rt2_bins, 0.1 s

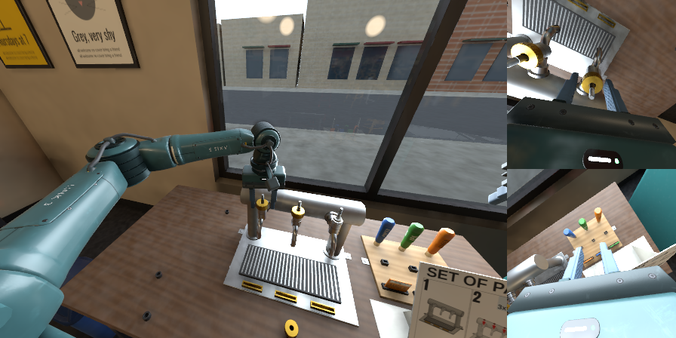R 498 -404 380, 49 -18 -85, -34 -94 1, 31. L 494 98 260, 2 0 -100, -20 98 -1, 48. Base. Head 15 30. Camera 116 24 606, 83 23 -51, 26 -96 0

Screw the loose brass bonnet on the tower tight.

0 128 128 128 128 128 128 183 128 128 128 127 128 167 145 128 128 128 128 128
